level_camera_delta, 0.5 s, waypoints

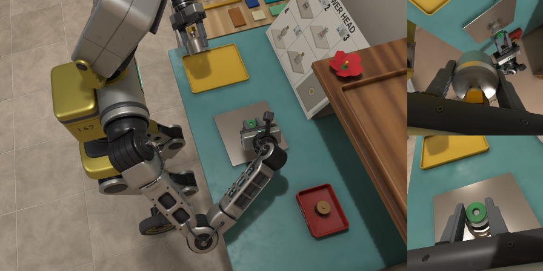R 108 957 507, -18 57 80, 98 0 21, 31. L -63 843 733, 29 57 -77, 78 -61 -16, 58. Base. Camera 1034, -4 90 44, 100 5 0

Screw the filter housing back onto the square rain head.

R500501500499500500519 L500499499500500500490 B500500500
